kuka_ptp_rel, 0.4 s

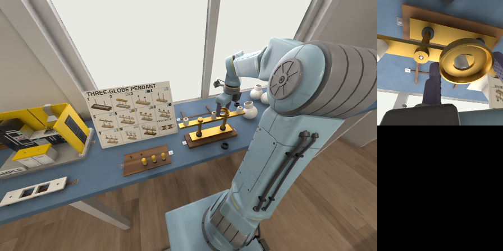R joints 62 10 44 104 -31 82 115, 431 -170 1071, 0 0 -100, -42 91 0, 61. Torso joints 437. Base. Camera 18 159 1429, 69 -23 -69, -32 -95 0

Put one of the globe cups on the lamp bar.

PTP_REL {A1 -8.55, A2 -0.32, A3 7.39, A4 0.60, A5 -0.89, A6 0.65, A7 15.89}
GRIP(43.0)
